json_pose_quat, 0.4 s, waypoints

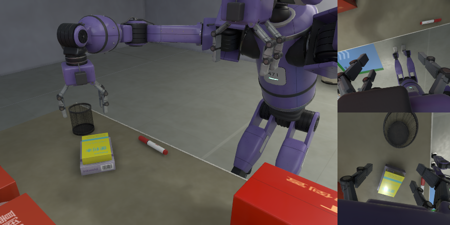R 658 -393 126, 0 0 -100, -91 41 0, 113. L 484 69 328, 0 0 -100, 0 -100 0, 128. Camera 1090 379 530, -66 -60 -44, -67 75 -1
{"right": {"position": [0.658, -0.393, 0.126], "rotation": [0.002, -0.544, 0.839, -0.001], "gripper": 0.113}, "left": {"position": [0.484, 0.069, 0.328], "rotation": [0.001, 1.000, 0.001, 0.000], "gripper": 0.128}}

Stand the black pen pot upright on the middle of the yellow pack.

{"right": {"position": [0.627, -0.475, 0.137], "rotation": [0.000, -0.589, 0.808, -0.001]}, "left": {"rotation": [0.000, 1.000, 0.001, 0.000]}}
